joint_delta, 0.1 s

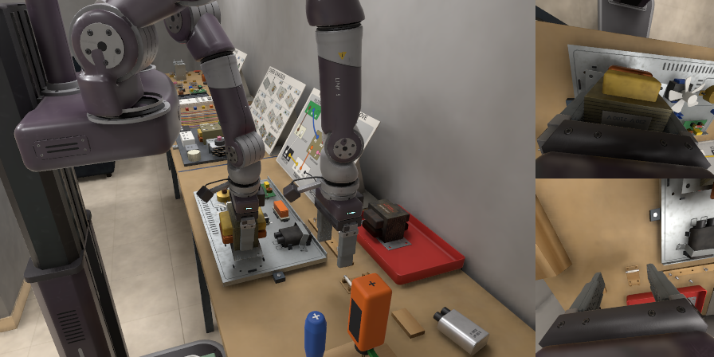R joints 19 54 22 99 2 6 -21, 394 -302 111, 0 1 -100, 0 100 1, 75. L joints -59 52 54 54 -7 30 62, 256 -109 61, -4 18 -98, 8 98 18, 90. Torso joints 921. Base. Camera 92 -836 568, 27 85 -45, 95 -32 -3

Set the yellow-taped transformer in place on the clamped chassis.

R500501501500501498499500 L508473517519535460475490 T501
